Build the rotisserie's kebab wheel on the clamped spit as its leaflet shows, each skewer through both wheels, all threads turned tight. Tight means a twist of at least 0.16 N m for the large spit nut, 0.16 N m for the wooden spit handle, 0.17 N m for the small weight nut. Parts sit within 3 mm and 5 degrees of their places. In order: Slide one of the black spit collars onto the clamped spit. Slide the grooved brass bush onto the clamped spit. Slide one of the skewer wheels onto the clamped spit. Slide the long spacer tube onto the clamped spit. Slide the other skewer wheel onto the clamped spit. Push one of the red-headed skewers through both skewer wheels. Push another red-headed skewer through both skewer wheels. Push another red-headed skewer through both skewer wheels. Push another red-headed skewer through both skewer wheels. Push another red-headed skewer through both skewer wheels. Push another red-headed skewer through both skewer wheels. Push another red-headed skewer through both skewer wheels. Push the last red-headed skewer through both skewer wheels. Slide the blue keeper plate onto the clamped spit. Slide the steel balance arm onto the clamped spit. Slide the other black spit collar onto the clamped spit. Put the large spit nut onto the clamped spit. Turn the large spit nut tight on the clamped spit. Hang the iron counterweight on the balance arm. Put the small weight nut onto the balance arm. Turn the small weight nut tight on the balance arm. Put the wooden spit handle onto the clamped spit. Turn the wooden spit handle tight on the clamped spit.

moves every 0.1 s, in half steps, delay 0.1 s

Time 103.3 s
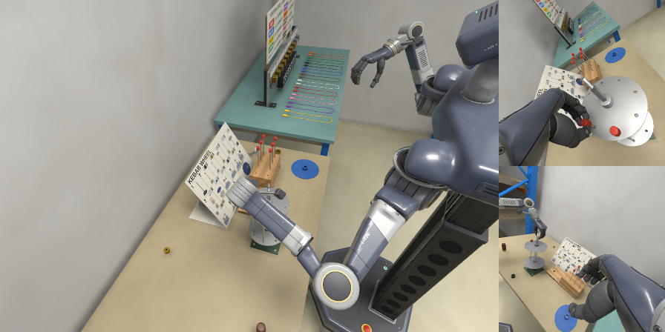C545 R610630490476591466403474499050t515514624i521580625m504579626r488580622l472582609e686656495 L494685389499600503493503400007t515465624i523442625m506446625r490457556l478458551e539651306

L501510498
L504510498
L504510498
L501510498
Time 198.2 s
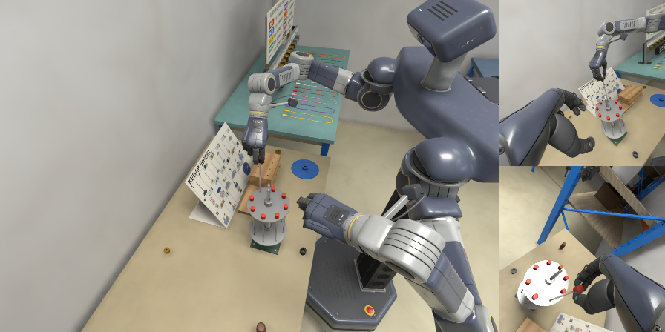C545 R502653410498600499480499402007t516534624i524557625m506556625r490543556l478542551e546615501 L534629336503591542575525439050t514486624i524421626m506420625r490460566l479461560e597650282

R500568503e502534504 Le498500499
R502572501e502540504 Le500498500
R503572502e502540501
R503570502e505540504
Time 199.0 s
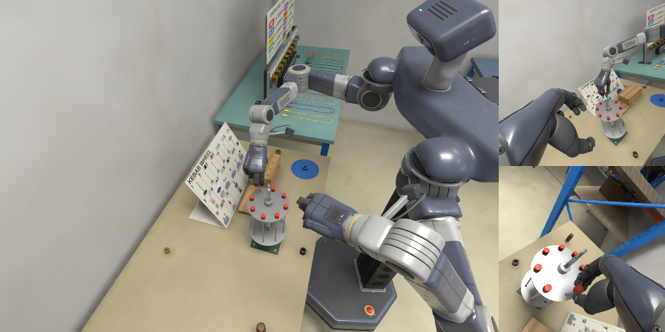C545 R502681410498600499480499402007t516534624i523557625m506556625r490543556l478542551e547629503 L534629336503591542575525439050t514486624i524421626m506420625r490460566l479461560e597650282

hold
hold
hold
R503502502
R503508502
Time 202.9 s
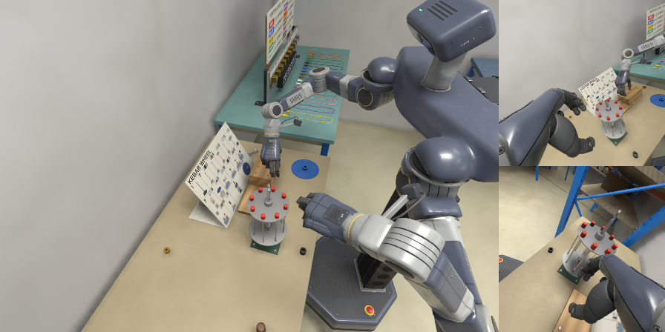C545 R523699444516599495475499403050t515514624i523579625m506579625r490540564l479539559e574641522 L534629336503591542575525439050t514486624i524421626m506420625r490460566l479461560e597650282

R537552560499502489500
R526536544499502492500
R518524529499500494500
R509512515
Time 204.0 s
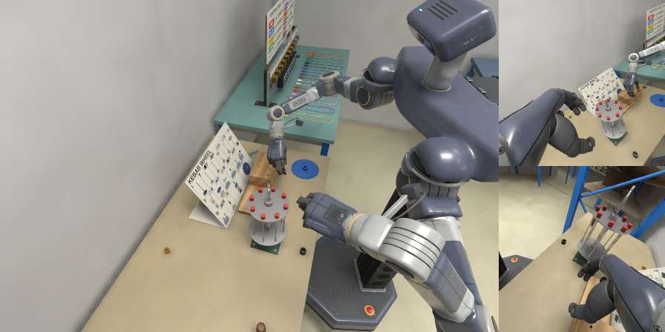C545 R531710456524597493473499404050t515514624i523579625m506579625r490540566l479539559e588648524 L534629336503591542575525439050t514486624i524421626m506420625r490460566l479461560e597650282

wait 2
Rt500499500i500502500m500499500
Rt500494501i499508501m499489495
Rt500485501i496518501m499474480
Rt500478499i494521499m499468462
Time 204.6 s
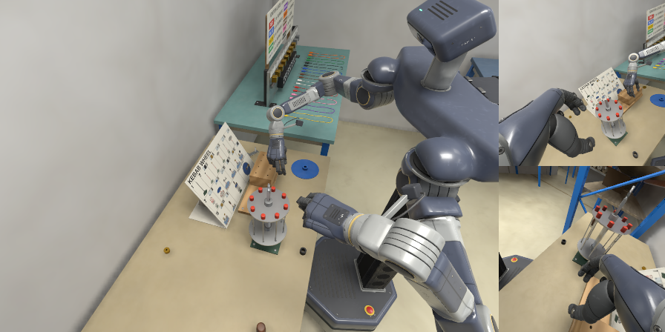C545 R531710456524597493473499404053t515510625i523584626m506572622r490540566l479539559e587648524 L534629336503591542575525439050t514486624i524421626m506420625r490460566l479461560e597650282

Rt500480498i494517497m501478459
Ri498509498m500491472
Ri497504499m501499488
Rm500499495
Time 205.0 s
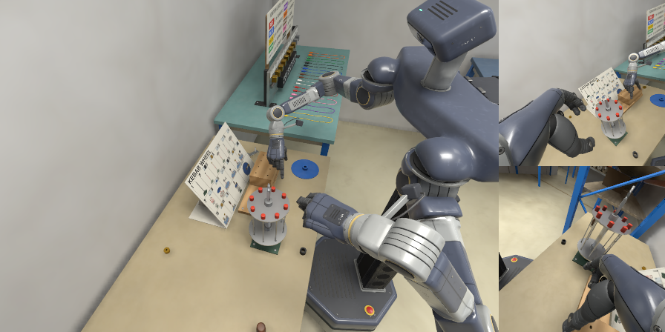C545 R531710456524597493473499404072t515488623i517606624m506544578r490540566l479539559e587648524 L534629336503591542575525439050t514486624i524421626m506420625r490460566l479461560e597650282

hold
R507504508501500498500t500513502i499493502
R514514524500502497500t500516502i500484502e515500504
R526526541498502493500t500514501i500484502e529504505
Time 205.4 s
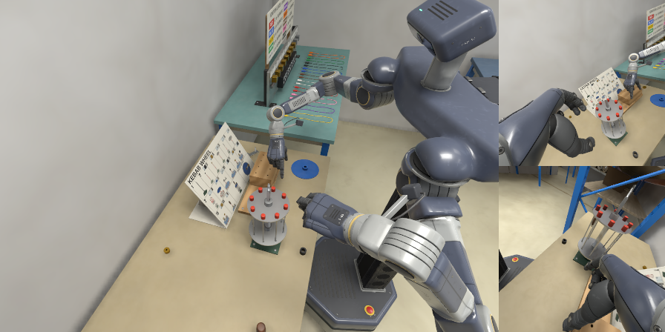C545 R531711457525597493473500404063t515495625i515601625m506543574r490540566l479539559e588648524 L534629336503591542575525439050t514486624i524421626m506420625r490460566l479461560e597650282

R535536556497502490500t500509500i500489500e537510504
R540544568496502489500t500509499i500491499e542514502
R546548577496504489500t500510500i500491500e543514501
R550552581497504488500t500505500i500497500m500500499e537514499
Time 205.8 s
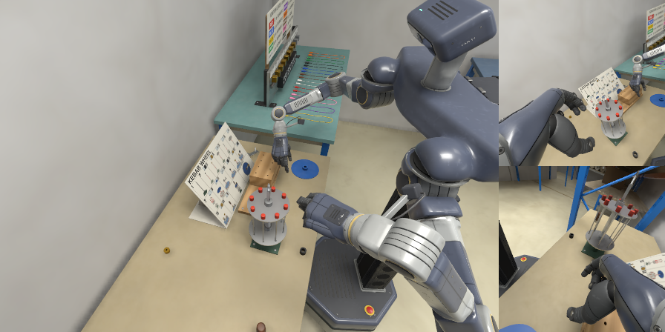C545 R539720471531594490471499404040t515509625i515584625m506543574r490540566l479539559e596650525 L534629336503591542575525439050t514486624i524421626m506420625r490460566l479461560e597650282

R549554583498502486500i500497500m500501500e528514497
R548552581497502488500t500501500i500496500e518512497
R547550579496504486500t500507499i501490499m500500498r500500498l500500498
R544546573497502488500t500500499i500498500m501500500r499500500l501500500
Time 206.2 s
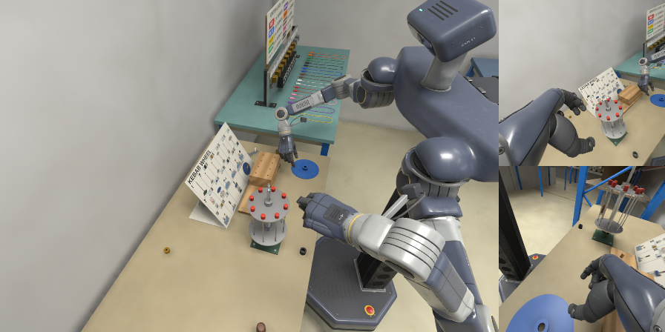C545 R552733491541590485468499405031t515514625i515577625m506544574r490540565l478539559e604654524 L534629336503591542575525439050t514486624i524421626m506420625r490460566l479461560e597650282

R538540561499502489500t500499500i500503500m500500501r500500501
R529530547499502492500t500498500i500505500l500500501
R521520532
R512512517500500497500
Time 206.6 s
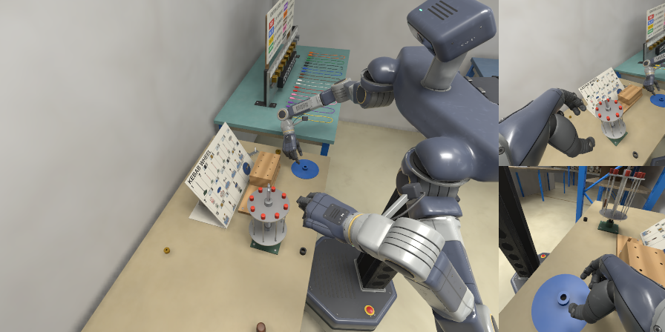C545 R558739501546587483466500406032t515514624i515579625m506544574r490540566l479539559e604657523 L534629336503591542575525439050t514486624i524421626m506420625r490460566l479461560e597650282

R505504507
hold
hold
R509518495t500502500i500499500e498502499
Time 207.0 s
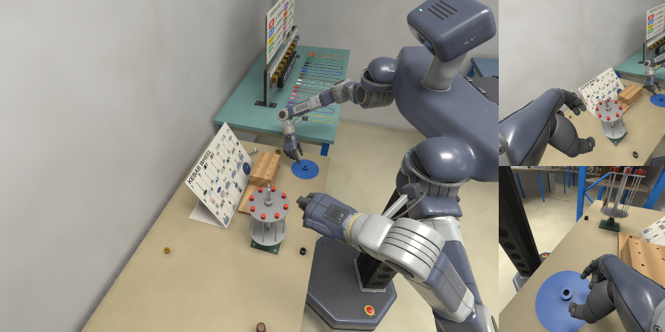C545 R559740502547586483466500406032t515515624i515579625m506544575r490540566l478539559e603657523 L534629336503591542575525439050t514486624i524421626m506420625r490460566l479461560e597650282

R519538489502500501500t500507500i500494500m500500499r500500499l501500499
R524548486t500504500i500497500r500500499l501500500
R526548487t500504500i500497500
R523538490t501509499i501491499m500500498r500500498l500500499
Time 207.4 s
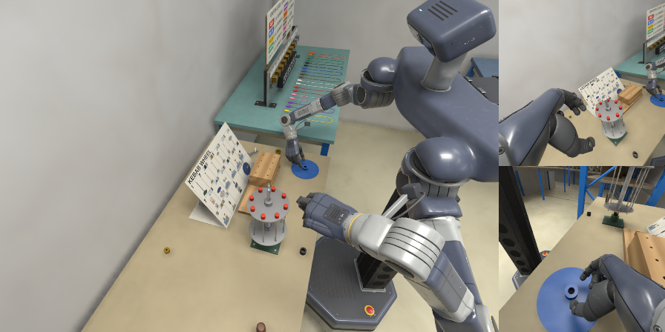C545 R563749500547587484467500406026t515519624i515576625m506544574r490540566l479539559e604660521 L534629336503591542575525439050t514486624i524421626m506420625r490460566l479461560e597650282

R518526494t500502500i500497500m500500501r500500501l499500500
R510514497t500497500i500501500r500500501l500500501
Ri499504501l500500501
hold
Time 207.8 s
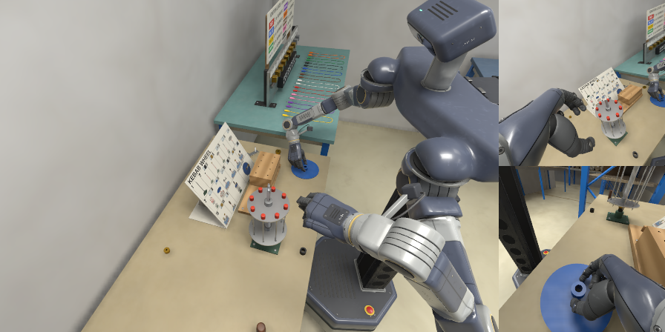C545 R566754499547587484466500406023t515521624i516573625m506544574r490540566l479539559e605664519 L534629336503591542575525439050t514486624i524421626m506420625r490460566l479461560e597650282

R501498498
hold
Rt500504501i500495500
Rt500505500i500494499
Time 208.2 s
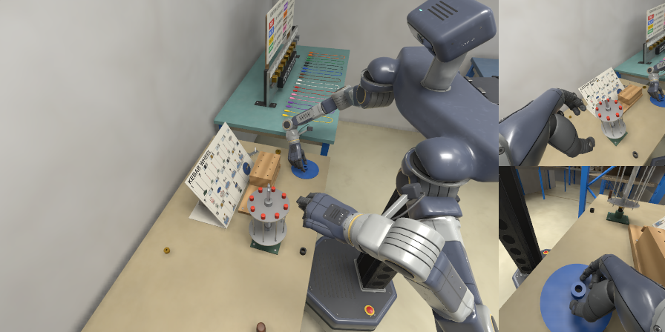C545 R565754499547587484467500406024t515519624i515574626m506544574r490540566l479539560e605664519 L534629336503591542575525439050t514486624i524421626m506420625r490460566l479461560e597650282

Rt500505500i500494499
Rt500505500i500494500
Ri500496500
Rt500504500i500496500
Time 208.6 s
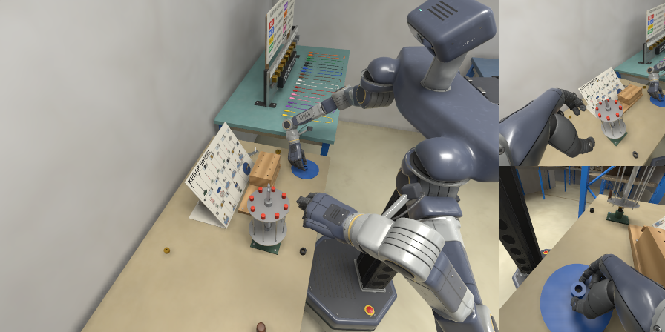C545 R565754499547587484467500406016t515525624i515568625m506544574r490540566l479539560e605664519 L534629336503591542575525439050t514486624i524421626m506420625r490460566l479461560e597650282

Rt500501500i500499500
Rt500508498i501492498m500500499r500500499l500500499
Rt501515496i502484496m500500497r500500497l501500497
Rt502520494i503480493
R502498501m500500497r500500497l501501497
R502484501i503480493m500500497r500500497l501500498
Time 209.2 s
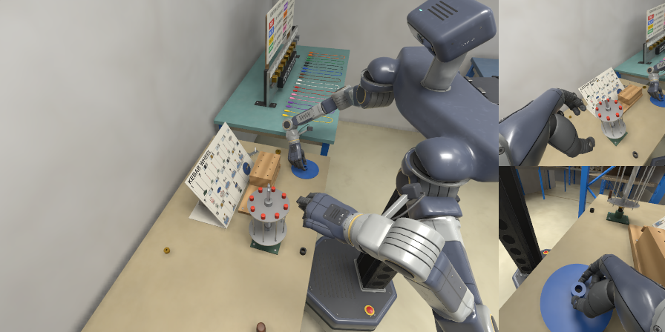C545 R565754499547587484466500406012t515527624i516566625m506544572r490540564l479539557e605664519 L534629336503591542575525439050t514486624i524421626m506420625r490460566l479461560e597650282

R501466498t501520494m500500497r500500497l500500498e510478513
R497446495500502500500t502520494i502481494m500500497r500500497l500500498e518468519
R492430488500506500500e525466520
R475422467500516500500m500500497r500501497l500501498e529468515
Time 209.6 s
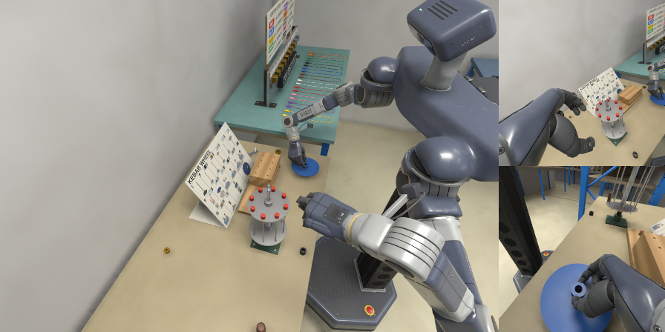C545 R565747499547587484466501406012t515527624i516565625m506544568r490540560l479540554e607660522 L534629336503591542575525439050t514486624i524421626m506420625r490460566l479461560e597650282

R457420448500526500500e524474512
R449422436500530500500m500500497l500501498e519482508
R444424432498534499500m500500497r499501498e515484507
R445426431498534499500e509486505
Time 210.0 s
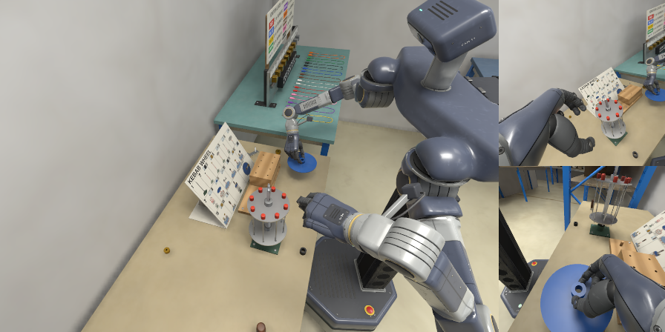C545 R556730488543587477451501413012t515527624i515566625m506544565r491541558l479541552e613654524 L534629336503591542575525439050t514486624i524421626m506420625r490460566l479461560e597650282

R444426432499534502500e505484507
R445426431499536502500m500501499r500502499l500501499e498480509
R447426432500536500500
R447426432500534500500
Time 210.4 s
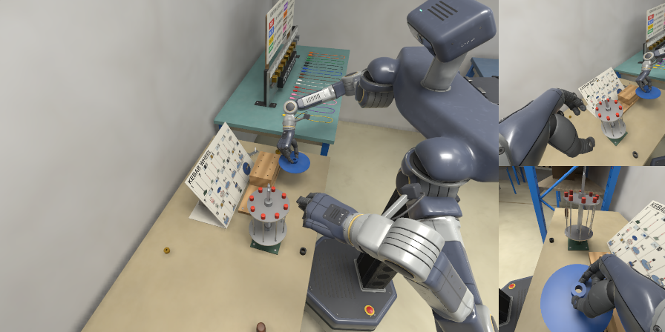C545 R543714473536587466430501429012t515527624i515566625m506544563r490542556l478541551e614650526 L534629336503591542575525439050t514486624i524421626m506420625r490460566l479461560e597650282

R444426432499534502500
R445426431497534500500e456458513
R445426431497536500500
R445426431500536500500
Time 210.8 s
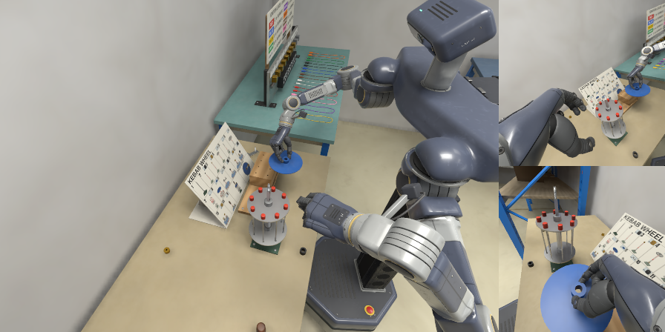C545 R530698457526587458414501449013t515527624i515566625m506545562r490543556l478542551e607642529 L534629336503591542575525439050t514486624i524421626m506420625r490460566l479461560e597650282

R445426431500536500500
R445426431499536502500
R447426429497534500500
R448426430498534499500
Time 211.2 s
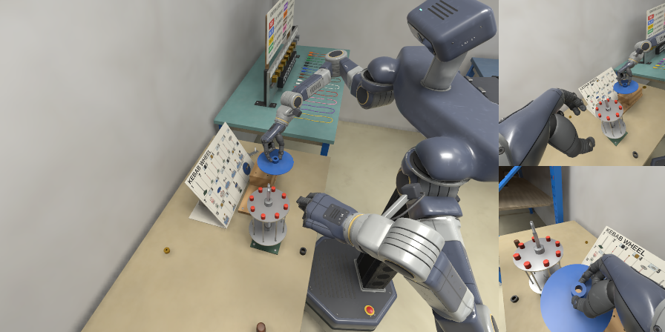C545 R517682442514587453404501473013t515527624i515566625m506545562r490543556l478542551e589625530 L534629336503591542575525439050t514486624i524421626m506420625r490460566l479461560e597650282

R450428434500534500500
R457436442499532502500
R463448453497526500500e437474463
R472460465497520500500e452476467
